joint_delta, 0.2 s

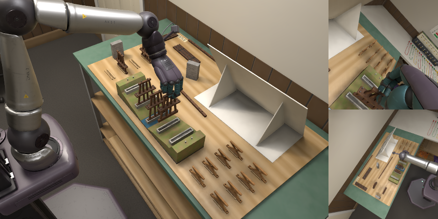R joints -26 19 -32 93 -27 68 87, 509 -104 218, -6 3 -100, 13 -99 -3, 3, tips 15 40 124, 21 58 124, 4 57 122, -10 40 66, -21 39 60. Torso joints 600. Base. Camera 115 -631 861, 38 55 -74, 82 -58 0

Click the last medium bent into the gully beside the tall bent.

R502530499523509471541497t500513495i500494498m500494497r500500500l500500500 B500500500
